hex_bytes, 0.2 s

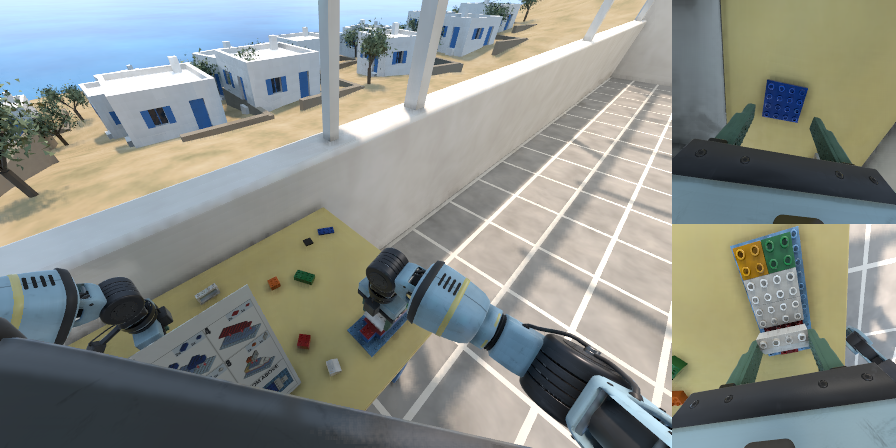R 109 639 317, 0 100 1, 67 0 -74, 62. L -432 663 260, 1 100 1, -63 0 78, 77. Base. Head 10 44. Camera 717, 0 69 72, 100 0 0

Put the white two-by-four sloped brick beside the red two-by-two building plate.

80080587C8008008008548008008008008008004C1800800800800800
